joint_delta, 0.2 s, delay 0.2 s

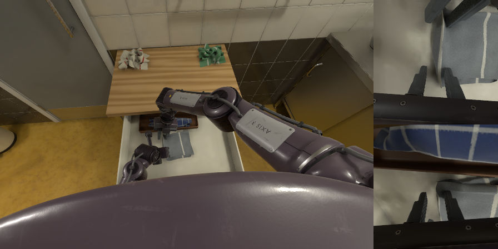R joints 65 -16 -128 28 -48 34 146, 461 84 32, -27 28 -92, 0 -96 -29, 29. L joints -21 6 -19 103 -6 -61 26, 368 87 32, 29 -18 -94, -1 -98 18, 30. Torso joints 769. Base. Camera 119 -6 786, 47 -5 -88, -11 -99 0

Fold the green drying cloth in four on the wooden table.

R529546564587490449500500 L489513510540501469499500 B500500500
